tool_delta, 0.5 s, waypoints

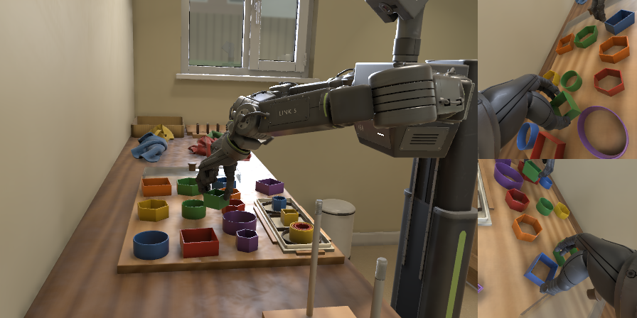R -32 306 1177, 0 100 0, -72 0 -70, 65, tips 12 0 105, 20 78 105, 5 78 105, -8 34 55, -17 33 50. L -40 285 877, -1 100 0, 86 0 -51, 39, tips 12 -14 104, 20 -65 105, 5 -65 105, -9 -35 47, -18 -35 43. Base. Camera 388, 1 22 97, 100 -4 0

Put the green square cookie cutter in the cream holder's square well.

R500500500500500500501t500500500i500500500m500500500l500500500 L595608503500501573486t501488498i500506499m500507499r500501501l500500500 B500500500
